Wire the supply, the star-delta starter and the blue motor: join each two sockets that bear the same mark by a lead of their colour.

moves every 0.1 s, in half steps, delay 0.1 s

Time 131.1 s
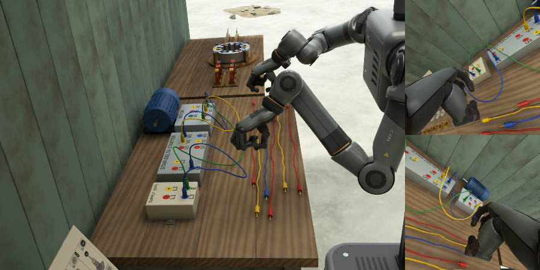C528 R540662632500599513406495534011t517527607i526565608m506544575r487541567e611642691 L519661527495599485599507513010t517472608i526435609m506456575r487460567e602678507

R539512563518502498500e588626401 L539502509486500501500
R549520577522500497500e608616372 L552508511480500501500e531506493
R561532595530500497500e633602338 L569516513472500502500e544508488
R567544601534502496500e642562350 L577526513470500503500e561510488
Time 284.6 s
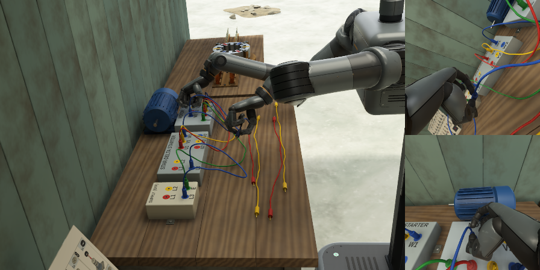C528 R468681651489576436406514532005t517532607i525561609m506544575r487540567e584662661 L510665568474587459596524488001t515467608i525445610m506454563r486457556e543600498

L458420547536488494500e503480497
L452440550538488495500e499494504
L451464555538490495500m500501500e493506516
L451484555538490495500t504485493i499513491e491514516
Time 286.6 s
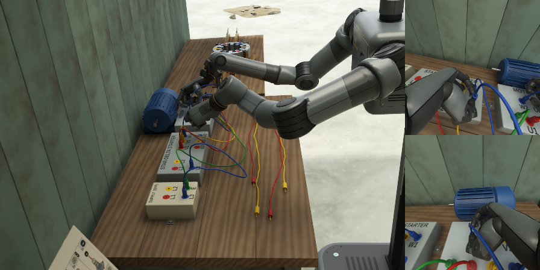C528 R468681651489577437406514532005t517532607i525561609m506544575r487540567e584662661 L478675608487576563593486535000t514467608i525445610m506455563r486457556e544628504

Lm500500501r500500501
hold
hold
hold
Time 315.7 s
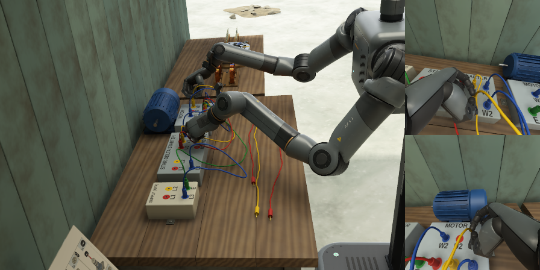C528 R471680671489576436406513532000t515539607i524552609m506544566r487541558e583656668 L477680597492576564595487527000t517463608i525446609m506456570r487460563e571668518

R495550505r500501499 L497548505t501488494i499511494m500500499
R495550505 L496542511
R497542507 Lt501493498r500499499
L496510517t501492497i499509495
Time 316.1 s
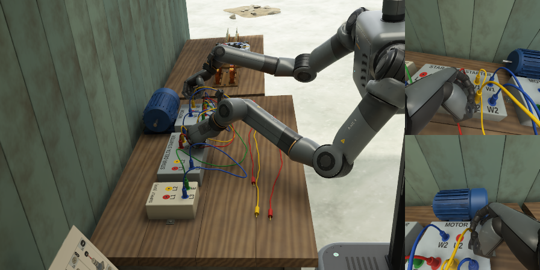C528 R471681671488576436406512531000t515539606i524551609m506544564r487542557e583656668 L477685595492576564595487528000t518459605i524449607m506456569r487460562e573670517

R499542506
Lt501491496i499510494m500500499
R499532506t507525484i498477480 L497508515t501492497i499509495
R500514502t505515492i499487490m500500504r500499504 L499502506t501499499i500502498m500500502r500501502
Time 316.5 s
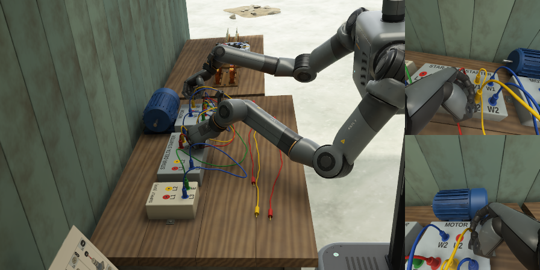C528 R471681671488576437406512532000t515539606i524551609m506545564r487542557e583657668 L477685595492576564595487528000t518459605i524449607m506456569r487459561e573670517

R500502500t502499499i500503498m500501507r500500507 L500500500t500507502i501493501m500500505r500501504
R500500500t502492501i501510500m500499510r500499507 Lt500510503i501490502m500500506r500501505
R500500500t502491501i501511500r500500506 L500494502t499509503i501490502r500500504
Ri501509501r500499504 L499486506i501491503m500500503r500500503
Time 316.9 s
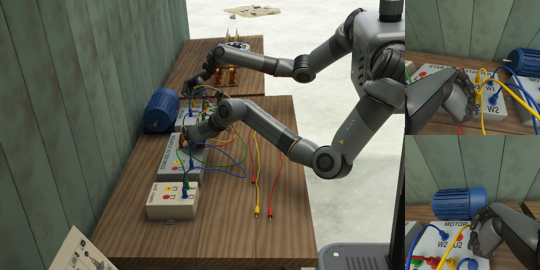C528 R471681671490577436406514532000t517535607i525557608m506544572r487541563e584657668 L478685595493577564595486527000t518465607i525443607m506456574r487460566e573670516

R499500502t500497501i500503501 L496478509i500496501r500500502
R497500503i500499500 L496472509i500499500r500500501
Rt500501500 L497476507i500501500m500500499r500500499
L499488502m500500499
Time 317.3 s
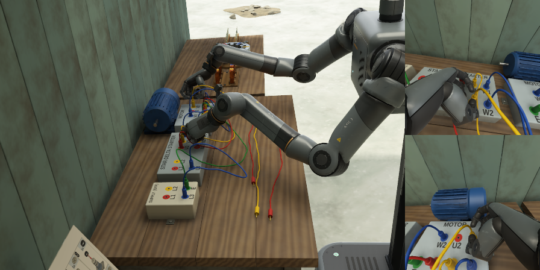C528 R471681672489576436406514532006t517530608i525562609m506543575r487541566e584657668 L477680597493577564595486527005t517469607i525437609m506456576r487460568e572669518

Li500501500
hold
hold
R501500504 L500500502
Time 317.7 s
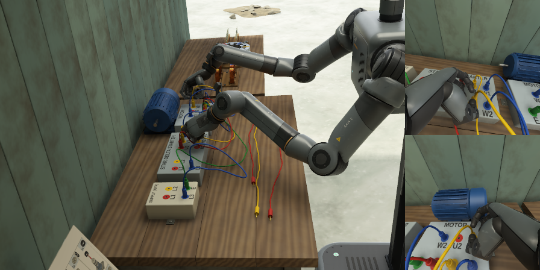C528 R471681672490576436406514532005t517531608i525562609m506543575r487541566e584657668 L477679597493577564595486527005t517469608i525438609m506456575r487460567e571668518

hold
L501500504
hold
hold
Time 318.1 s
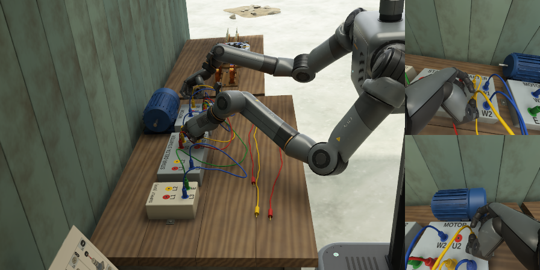C528 R471681672490576436406514532005t517531608i525562609m506543575r487541566e583656668 L477679598493577564595486527005t517469608i525438609m506456575r487460567e571668518

hold
L500502500t500496500i499505500
L500504500
Lt500496500i499505500
Lt500497500i499505500
Lt500501500i499505500
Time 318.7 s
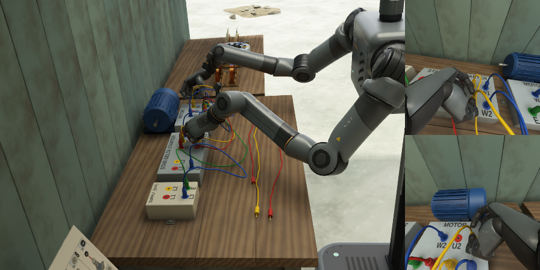C528 R471681672490576436406514532005t517531608i525562609m506543575r487541566e583656668 L477680598493577564595486527000t517465608i525443609m506456575r487460567e571668518

Lt500502500i499505500
Lt501496498i500505497m500500499r500500499
L500504500t501493497i500505496m500500498r500500498
L500518500t501493498i500504497m500500497r500500497
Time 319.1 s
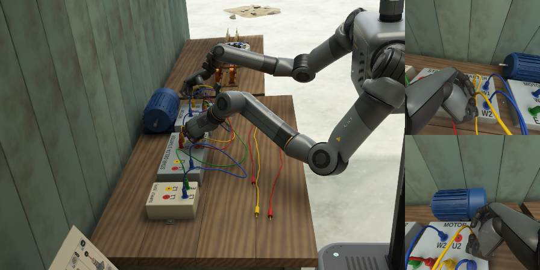C528 R471681672490576436406514532005t517531608i525562609m506543575r487541566e583656668 L477680598493577564595486527000t517466608i524447610m506456574r487460566e571668518

L502532500t501495499
L502544500
L500550500t500494499i499506497m500500499
L500548502r500499499
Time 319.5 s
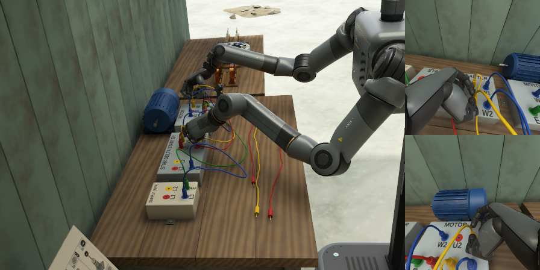C528 R471680672489576436406513532005t517531608i525562609m506543575r487541566e583656668 L477681597491576565596488527000t518464606i525446609m506456572r487460564e572669518

Lt500493498i499507497
Li499508497m500500499
Lt500492498
L503536503
L500520502t500495499i500505498m500500501r500500501
R496504501 L500504500t499500501i500498500m500500503r500501503
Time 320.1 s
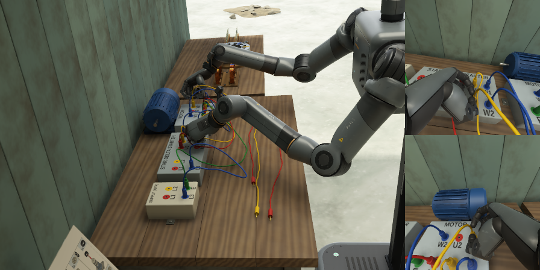C528 R471681672489576436406513532005t517531608i525562609m506543575r487541566e583656668 L477682597491576565595488527000t518464606i525446608m506456570r487459563e572669518

L500500502t499504502i500493501m500500504r500501504e495496495
L500498502t499505502i501492501
L502498501t499506502m500500502
L500496502t500503500i500498500m500500502
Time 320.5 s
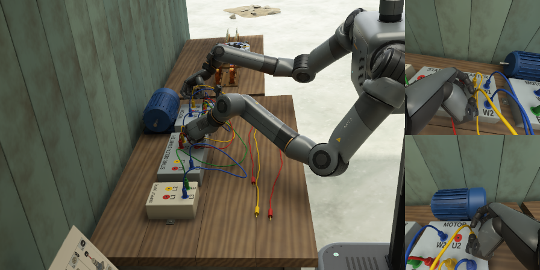C528 R471681672490576436406514532005t517531608i525562609m506543575r487541566e584657668 L477682597493577564595486527002t517467607i525440609m506456574r487460566e571669518

L500498502t500501500m500500501
hold
Lt500499500
hold
Lm500499500
hold
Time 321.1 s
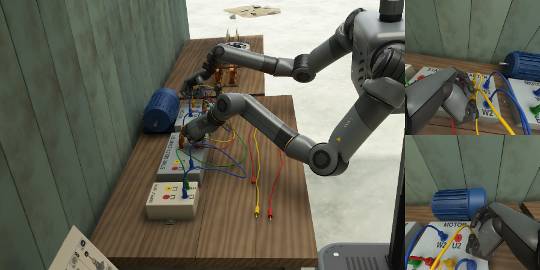C528 R471681672490576436406514532005t517531608i525562609m506543575r487541566e584657668 L477681598493577564595486527005t517469608i525438609m506456575r487460567e571669518

hold
L500500498
Lm500500499
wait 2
R500498510t500496500i500503500 L500494498t500506500i500494500
R501494522 L501484496t500507500
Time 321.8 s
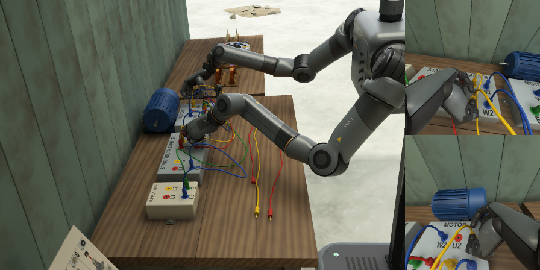C528 R471681672490576436406514532005t517531608i525562609m506543575r487541566e584657668 L477681597493577564595486527005t517468608i525438609m506456574r487460567e571669518

R505486540t500497500i500503500 L500468492i500494500m500500501
R508476552 L501452485498502500500
R506462554 L505442476490504502500i500499500
R506450552 L510438471483508506500
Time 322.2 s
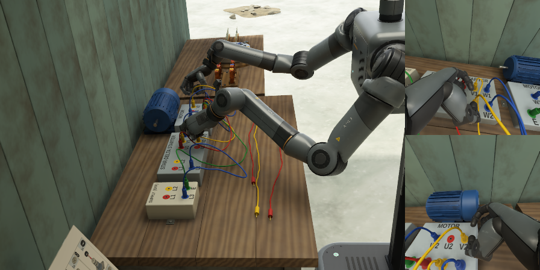C528 R472678680490576436406514532010t517528608i526565609m506543575r487541566e583653671 L477675595493577563595486527015t517475608i526432609m506456575r487460567e570667517

R507448537506500499500 L516444461474512510500
R507448521512500499500 L524454453464516513500
R516452500524500498500 L535470440460518513500
R531460484538502495500 L544484426460518515500e510488430
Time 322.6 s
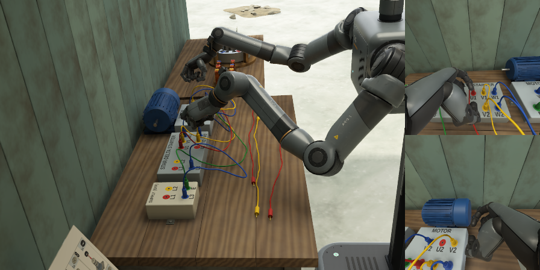C528 R473668689490579440406513532010t517528608i526565609m506543575r487541566e581648675 L480663586491587548598498520015t517475608i526432609m506456575r487460567e566663511

R550474470544502494500 L553494410460518515500e527490414
R568482455546500493500 L562498395460520513500
R588492445548500493500 L569500383460520513500
R604498437548500493500 L574504376460518513500
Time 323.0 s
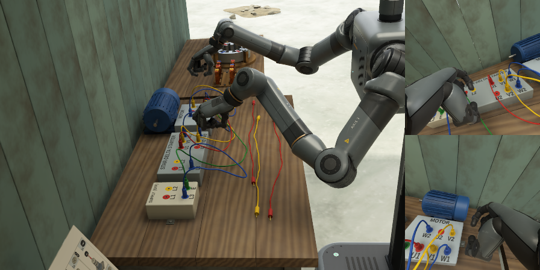C528 R484662684493594468407505536010t517528608i526565609m506543575r487541566e591653678 L491661566485597521599514504015t517475608i526432609m506456575r487460567e572661493

R621502429548500493500 L577512373460518513500
R627504429546500493500 L574520378460516513500
R597508449532500495500 L553520412469512509500e591458425
R557510470518500496500 L529518450482508504500e557468456
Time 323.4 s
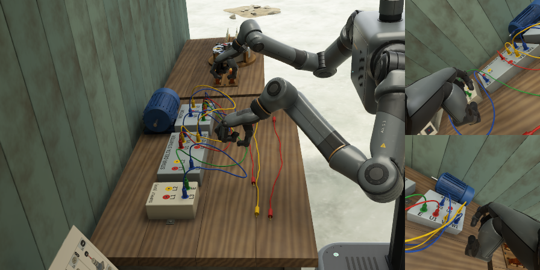C528 R509662670496600504407495537010t517528608i526565609m506543575r487541566e608660682 L507664538475597494596524486015t517475608i526432609m506456575r487460567e594656469

R535516482513500495500 L515518466488506503500
R531516484513500495500 L513516468488504503500
R537510481513500495500 L519514469489504505500e548504495
R540508478514500497500 L522512470489506505500e567566542
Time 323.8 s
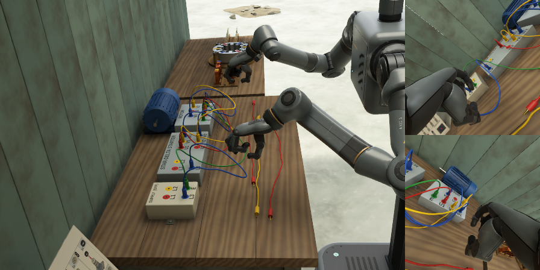C528 R519664665499599516407493537010t517528608i526565609m506543575r487541566e615661683 L512667528471595485594525478015t517475608i526432609m506456575r487460567e605650461

R542512478514500497500 L521516466489506505500e591616598
R560534467524500497500 L531536448479508509500e626596608
R588562455538500495500e542490515 L542560425466512512500e646520554
R596578453546502493500e537496508 L545568422459516516500e630464505
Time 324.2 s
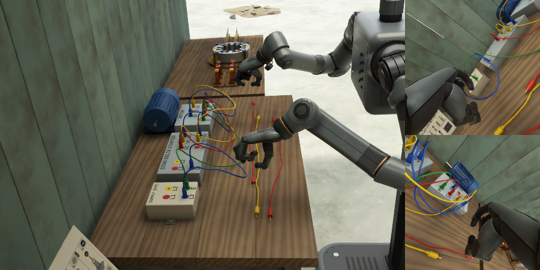C528 R532670658501594533407489535010t517528608i526565609m506543575r487541566e623660685 L518674517464590474591527468015t517475608i526431609m506456575r487460567e634666478

R583584460548502493500e535526475 L540568435459518516500e604452496
R558582474548502493500e534546453 L527558457460518513500e574466507
R540572485545500492500e527544450 L515548476462518513500
R523550493537500493500e517534459 L508534492472514511500
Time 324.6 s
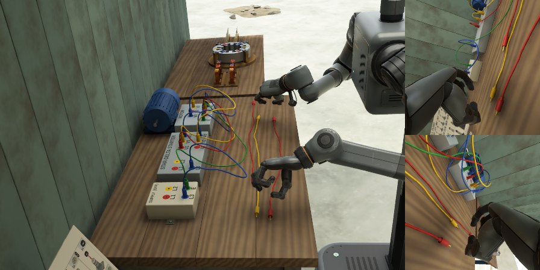C528 R548685652505579561407481531010t517528608i526565609m506543575r487541566e629665680 L525685504452575456583525451015t517475608i526432609m506456575r487460567e649659478

R509528496526500496500e513524466 L506520499481508506500
R503514497512500497500e508512480 L502510500491504504500
R500506500504500499500e503504493
hold
